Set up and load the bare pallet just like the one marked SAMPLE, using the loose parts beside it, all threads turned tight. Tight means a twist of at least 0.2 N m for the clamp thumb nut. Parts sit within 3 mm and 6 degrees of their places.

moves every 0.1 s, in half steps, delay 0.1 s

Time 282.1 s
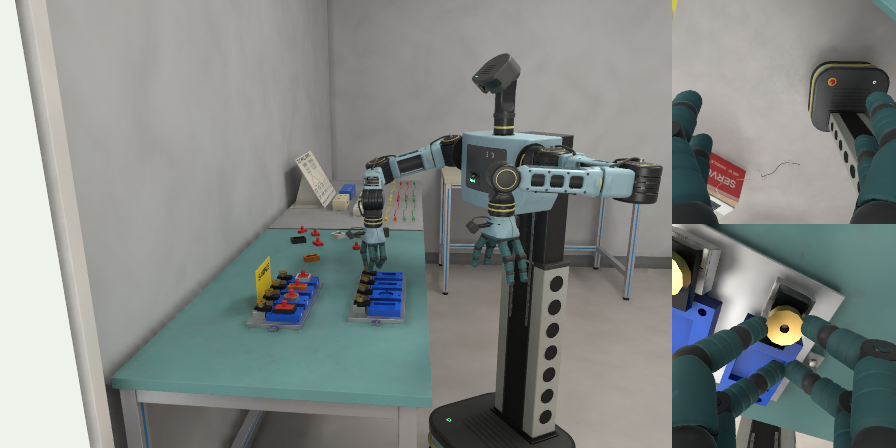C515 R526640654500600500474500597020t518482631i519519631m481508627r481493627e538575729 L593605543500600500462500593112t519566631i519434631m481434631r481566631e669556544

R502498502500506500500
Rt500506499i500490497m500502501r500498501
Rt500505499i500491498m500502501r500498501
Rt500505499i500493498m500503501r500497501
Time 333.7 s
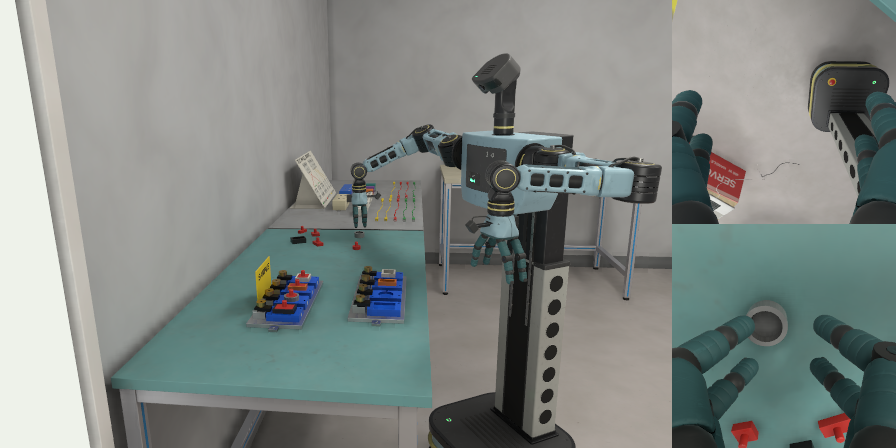C515 R520638791501600499503499400041t518472631i519529631m481529631r481471631e589551786 L593605544500600500462500593112t519566631i519434631m481434631r481566631e669556544

hold
hold
hold
hold
hold
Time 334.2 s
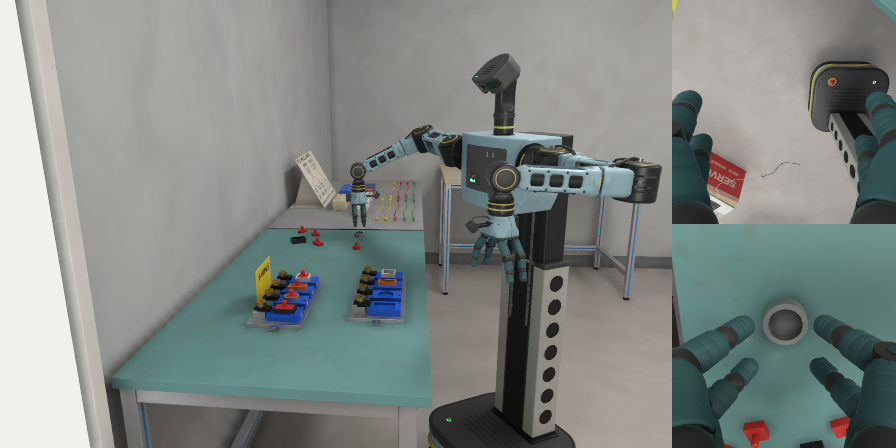C515 R520638793501600500503500400041t518472631i519529631m481529631r481471631e589551786 L593605543500600500462500593112t519566631i519434631m481434631r481566631e669556544

hold
R502498498
R503498496
hold
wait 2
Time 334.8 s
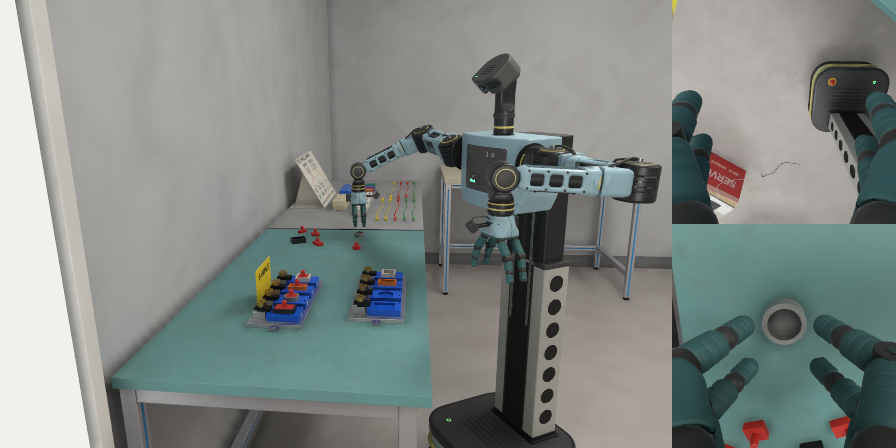C515 R520638793501600500503500400041t518472631i519529631m481529631r481471631e589551786 L593605543500600500462500593112t519566631i519434631m481434631r481566631e669556544

R502518498500500502500
R502538498
R502552498
R502554500
R502544500502500502500
